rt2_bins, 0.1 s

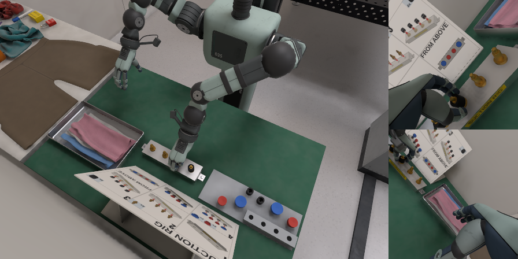R 430 -248 176, -1 0 -100, 100 1 -1, 81, tips 12 -11 103, 18 88 105, 4 90 105, -11 90 102. L 577 41 44, 1 -1 -100, -100 -2 -1, 26, tips 12 -20 104, 20 -59 105, 5 -59 105, -9 -36 48. Base. Camera 832 267 802, -45 -27 -85, -51 86 -1

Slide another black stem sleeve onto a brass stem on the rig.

0 128 128 128 128 128 128 0 128 128 128 128 128 128 128 128 128 128 128 128 128 128 128 128 128 128 144 128 128 128 128 128 128 128 128 128 128 128 129 128 128 128
